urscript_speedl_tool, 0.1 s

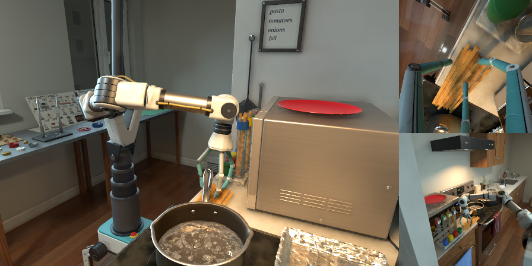R 60 441 793, -10 99 -7, 90 6 -43, 74, tips 0 -44 199, 37 21 199, -37 22 199. Base. Camera 1384, 0 29 96, 100 -2 0

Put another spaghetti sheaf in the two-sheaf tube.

speedl(in_tool([0.005, -0.002, -0.021, 0.00, 0.00, 0.00]), a=5)
rq_move(147)
set_thumb([0.000, 0.000, 0.000])
set_index([0.000, 0.000, 0.000])
set_middle([0.000, 0.000, 0.000])
set_base([0.000, 0.000, 0.00])
